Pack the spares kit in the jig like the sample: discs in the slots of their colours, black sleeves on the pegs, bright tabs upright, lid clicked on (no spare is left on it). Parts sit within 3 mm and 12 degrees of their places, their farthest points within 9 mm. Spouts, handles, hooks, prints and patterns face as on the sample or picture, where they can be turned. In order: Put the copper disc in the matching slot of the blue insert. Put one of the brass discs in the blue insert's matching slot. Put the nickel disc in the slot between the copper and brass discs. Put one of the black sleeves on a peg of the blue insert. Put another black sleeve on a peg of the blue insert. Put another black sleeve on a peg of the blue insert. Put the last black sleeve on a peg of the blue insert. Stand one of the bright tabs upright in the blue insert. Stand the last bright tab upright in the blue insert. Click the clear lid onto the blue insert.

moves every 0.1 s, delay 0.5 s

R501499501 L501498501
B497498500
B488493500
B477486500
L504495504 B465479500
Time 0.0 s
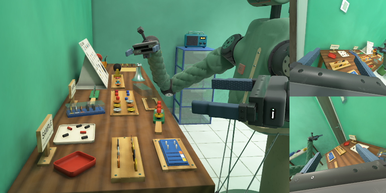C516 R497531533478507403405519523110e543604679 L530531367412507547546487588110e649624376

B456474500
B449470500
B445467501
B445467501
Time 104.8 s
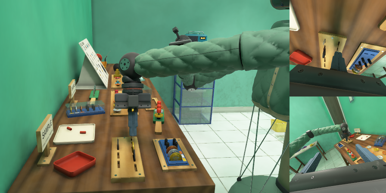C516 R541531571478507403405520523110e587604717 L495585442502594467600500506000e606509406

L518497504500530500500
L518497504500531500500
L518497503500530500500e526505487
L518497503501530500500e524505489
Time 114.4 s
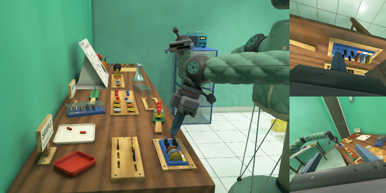C516 R541531570478507403405520523110e587604717 L526586447467594495512499401000e650517383

hold
hold
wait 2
L501499501500500501500
L501500501501501501500
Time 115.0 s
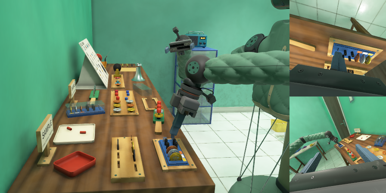C516 R541531570478507403405519523110e587604717 L526586447467594495513499401000e650517383

L501502501
L500503500
L500504501
L501505501
L501505501
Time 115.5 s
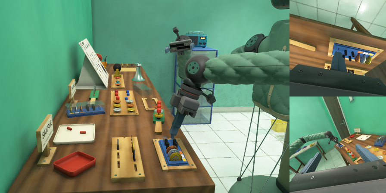C516 R541531570478507403405520523110e587604717 L526586447467594496513500401000e650517383

L501504501
L501502501
L501501501
hold
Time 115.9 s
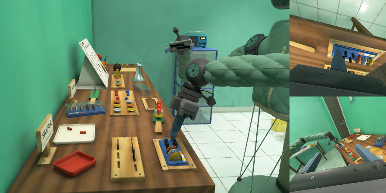C516 R541531570478507403405520523110e587604717 L526588447467594497512501401000e651518383

hold
hold
L501498501500500500513
hold
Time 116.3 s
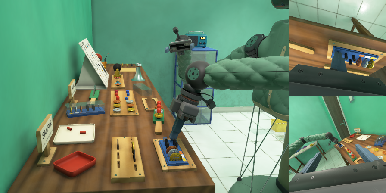C516 R541531570478507403405520523110e587604717 L526590447467594497512501401000e650518383

hold
hold
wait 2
R499499505501501499500 L501496501
R496500512502504497500 L502492501
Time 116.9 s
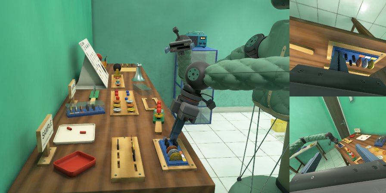C516 R541531570478507403405519523110e587604717 L526590447467594497512501401012e650519383

R490501526505508495500 L504484503500499500500
R484502542508512491500 L506475508500498500500e497490502
R478502555511516488500 L504472520502494499500
R475503561512518486500 L498479541504488498500
R475504561512519486500 L492490557506483496500e449486518
R476505562513520486500 L488495564507480495500e441484523
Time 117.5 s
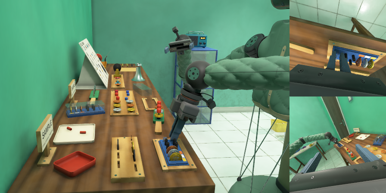C516 R540531572476509403406521525110e588602719 L526589447467594497512501401013e651518383

R481504562514521485500 L487497564508480495500e441486526
R489502560514521484500 L489497565508480496500e442488529
R498501557514522484500 L489496566508479496500e444488531
R506501552515522484500 L489496564508479496500e446491533
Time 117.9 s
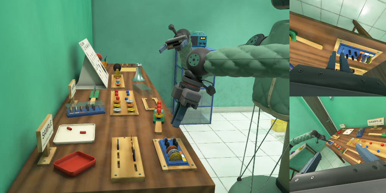C516 R533533592460527413417530548110e597588736 L527580455468595496521503402013e647514384

R512501549515522484500 L488497564508480496500e447494535
R518500547515522483500 L488497565508480496500e448494538
R524500544515522483500 L488497566508479496500e450495540
R529499540515522484500 L489497564508479496500e454498540
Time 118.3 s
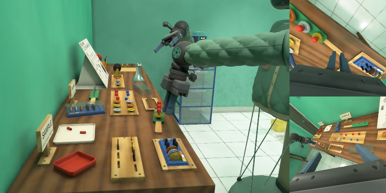C516 R524535618446552434442534574110e607567750 L522579482476597498548510413013e625508395

R533498537515521484500 L489497564509479496500e456501541
R534498535514521484500e491487497 L488496564509480496500e458502542
R530501528512517486500e497483500 L488496564508480496500e460503543
R521505518508511491500e503484503 L489497564508480496500e461504546
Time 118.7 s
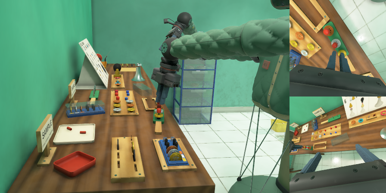C516 R529536639445575464477527593110e613552756 L517578509482598502572515432013e604503409

R512507508505505495500e504491502 L489497563508480496500e465505546
R505504502502502498500 L489497565508479496500e466505548
L488496564508479496500e469505548
L488496564508479496500
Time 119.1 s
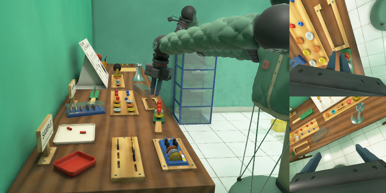C516 R541536655458591496511509599110e612545757 L512578536487599509589516458013e587502426

L489497563508480497500
L489497565508480497500
R502498499 L489497562508480497500e478507550
L490499557508482496500e481507548
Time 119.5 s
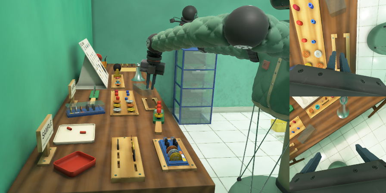C516 R547539660466594508522500597110e615539758 L508577563490598516598512487013e573502444

L492503544506486497500e485509540
L495506525e490512525
L499506507501498501500
hold
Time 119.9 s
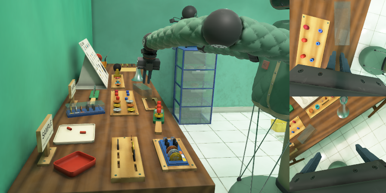C516 R547539660467594508522500597110e615539758 L503576590490597523598506518013e563503464

L501499499
hold
hold
hold
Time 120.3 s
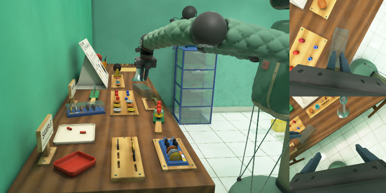C516 R547539660467594507522500598110e614539758 L500578609490595528593499537013e558505479

hold
R502497498 L501499497
R502496497
hold
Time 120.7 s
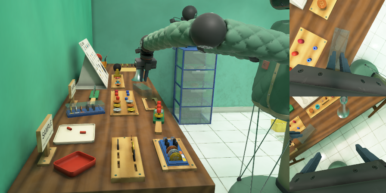C516 R547538660466594507522500598110e615539758 L499579609489595529593500537013e557505479

L501498499
hold
L501498499500500500540
L501499499500500500540
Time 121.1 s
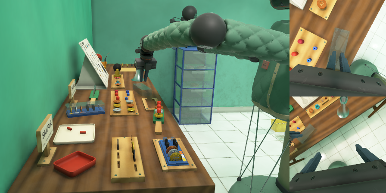C516 R547538660467594507522500598110e614539758 L499579609489595529593500537013e557505479

L501500500500500500540
L501503501500500500540
L501505502501500500529
L501507502
L500507501
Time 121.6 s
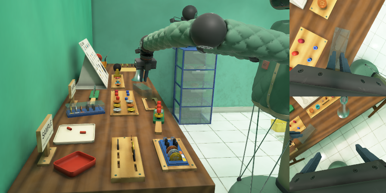C516 R547538660467594507522500598110e614540758 L499579608489595529593500537013e557506478

L500508502
L500510502
L500513503
L499515504
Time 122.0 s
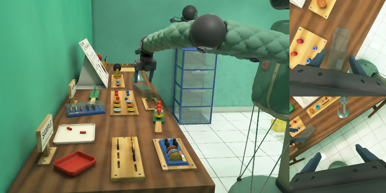C516 R547538660467594507522500598110e614540758 L499581609489595529593500537074e557507479

L499513504
L500510503
L501504501
hold
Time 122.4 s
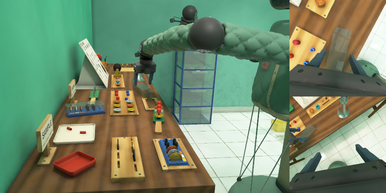C516 R547538660467594507522500598110e614540758 L499585610489595529593499537074e556509480

hold
hold
L501499500500501500480
hold
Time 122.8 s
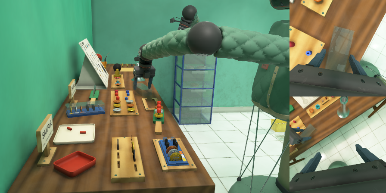C516 R547538660467594507522500598110e614540758 L498591612489595529593499537074e555512482

hold
L501498499
hold
L501495499
L501490499
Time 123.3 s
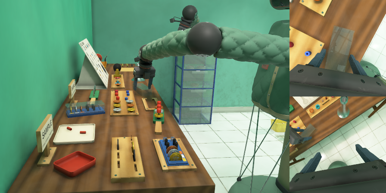C516 R547538660467594507522500598110e614540758 L498591612489595529593499537070e555513482

L501480499500499501500
L502471498
L504466485500493500500e506481491
L506468468500486500500e511476478
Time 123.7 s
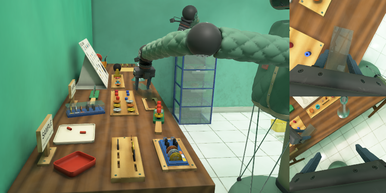C516 R547538660467594507522500598110e614540758 L498591612489595529593499536056e555513482

L508477449500478500500e517476464
L511489438500472500500e521480456
L512496431500468500500e524481454
L512497431500468500500e525482457
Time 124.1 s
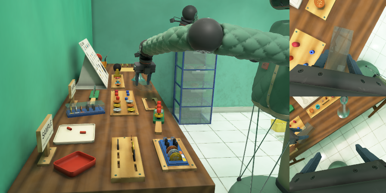C516 R547538660467594507522500598110e614540758 L498583611488595529593500537056e556509482

L512498431500468500500e526484460
L512498429500468499500e527487461
L512497429500468499500e527489463
L512497430499468500500e527491465
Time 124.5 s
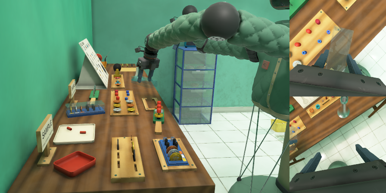C516 R547538659466594507522500598110e613540758 L501576590479595524575500566056e563498466

L513497430499468500500e527493467
R501499500 L512498431499468500500e527496469
L512498431500468499500e527498470
L512497431500468499500e527499472
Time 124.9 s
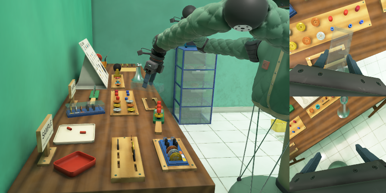C516 R547538660466594507522500598110e614540758 L506575561471595513538499593056e575490447

L512497429499468500500e528499472
L512497429499468500500e528501474
L512498429499467500500e528504474
L512498430500468500500e527505477
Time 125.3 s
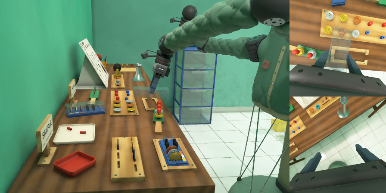C516 R547538660467594507522500598110e614539758 L510575533468595498493500600056e588486431

L512497429500467500500e528505477
L512497429499468499500e526506479
L512497430499468499500e524508481
L512498429499468500500e525510481
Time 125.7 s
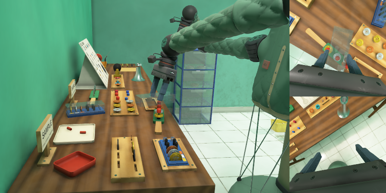C516 R547538660467594507522500598110e615539758 L514574504473595485450500586056e602485418

L512497428500467500500e524523478
L512497430500468500500e523526479
L511503433499470500500e519522483
L510510440499473500500e514515489
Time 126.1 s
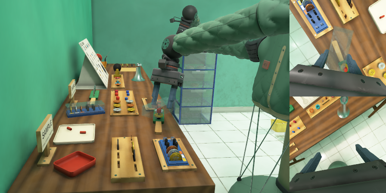C516 R547538660466594507522500598110e615539758 L518574476483595474417500555056e615486407

L507518458499480500500
L505525478500489500500
L502524493
L501517498e492512500
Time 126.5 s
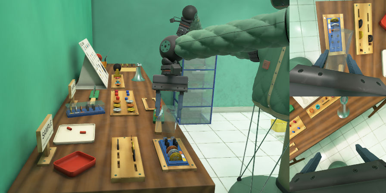C516 R547538660467594507522500598110e615539758 L522573447496595469401500512056e627494397

L500507500e492509501
L501502501500500500497e494506501
L501499501
L501498500500500500505
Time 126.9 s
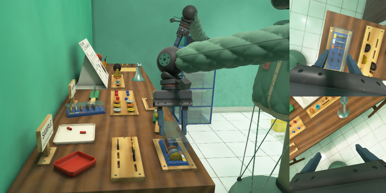C516 R547538660467594507522500598110e615539758 L525582432504595469401500488056e632500393

L501498500
hold
hold
hold
